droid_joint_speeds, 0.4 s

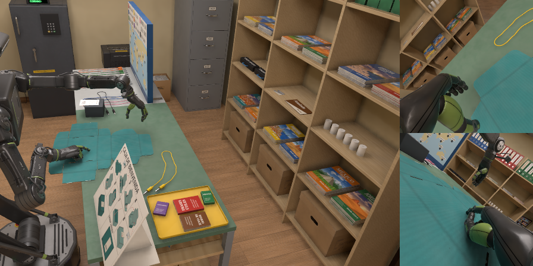R joints 23 38 -85 130 -38 -70 76, 339 -27 829, 47 18 -87, 81 31 50, 0, tips 31 84 88, 29 112 120, 5 41 63, -10 37 59, -22 37 54. L joints 79 16 -66 53 59 -77 23, 658 120 963, -21 4 -98, -96 18 21, 70, tips 15 -5 124, 21 -89 126, 4 -89 125, -12 -90 122, -27 -90 109. Torso joints 429. Base. Camera 380 -1535 1899, 33 79 -52, 94 -34 7

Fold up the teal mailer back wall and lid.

[-0.14, -0.01, -0.08, -0.20, -0.70, 0.09, 0.24, 1.00, 0.003, -0.011, 0.006, 0.001, -0.005, 0.001, 0.000, 0.000, 0.000, 0.000, 0.000, 0.000, 0.000, 0.000, 0.000, 0.01, -0.02, 0.00, -0.04, 0.00, 0.01, -0.02, 0.27, 0.000, 0.000, 0.000, 0.000, 0.000, 0.000, 0.000, 0.000, 0.000, 0.000, 0.000, 0.000, 0.000, 0.000, 0.000, -0.001, 0.000, 0.000, 0.000]
